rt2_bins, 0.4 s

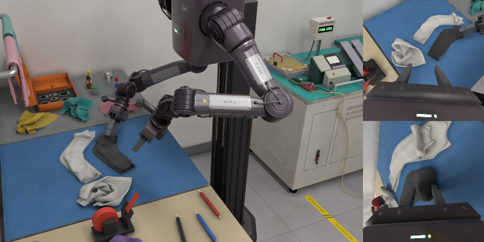R 405 -158 811, 55 41 -73, -43 -61 -67, 42. L 380 192 964, 41 -41 -81, -71 -71 0, 59. Base. Camera 734 1334 1744, -36 -79 -50, -91 41 -1

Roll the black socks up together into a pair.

0 126 126 124 135 122 128 177 127 128 128 128 128 128 118 128 128 128
